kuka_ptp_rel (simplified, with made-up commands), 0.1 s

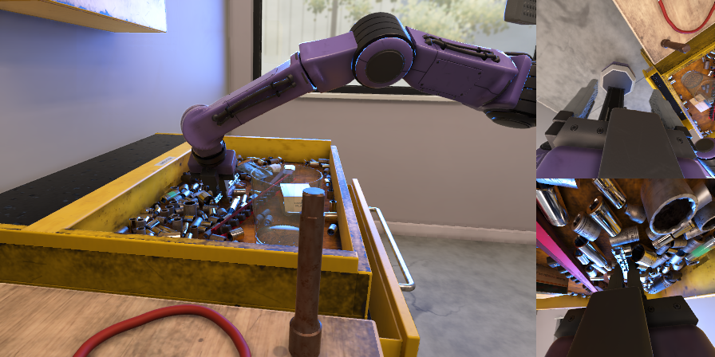R joints 109 18 -41 56 18 -72 -61, 458 -676 34, -38 -44 -82, 76 -65 0, 11. L joints 142 -14 39 43 28 -123 79, 526 -27 351, 0 0 -100, 0 -100 0, 94. Torso joints 720. Camera 795 33 307, -53 -80 -30, -84 55 2

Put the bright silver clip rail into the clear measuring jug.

R: PTP_REL {A1 0.60, A2 -0.08, A3 -0.19, A4 0.17, A5 -0.03, A6 -0.37, A7 -0.09}
R: GRIP(0.0)
